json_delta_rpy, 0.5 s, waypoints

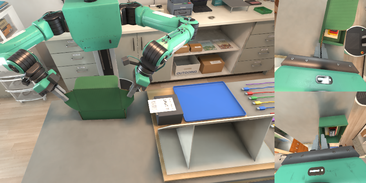R 629 -153 155, 19 47 -86, -98 17 -12, 7. L 679 126 160, 2 -52 -86, -99 12 -10, 3. Base. Camera 1164 92 659, -70 9 -71, 18 98 -5

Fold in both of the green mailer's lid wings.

{"right": {"position": {"x": -3.0, "y": 3.5, "z": -4.2}, "rotation": {"roll": 0.9, "pitch": 0.1, "yaw": -7.2}, "grip": 0.00}, "left": {"position": {"x": -4.0, "y": 1.6, "z": -4.1}, "rotation": {"roll": -0.5, "pitch": 0.3, "yaw": 6.7}, "grip": 0.04}, "base": {"forward": -0.1, "left": 0.0, "turn_left": 0.0}}
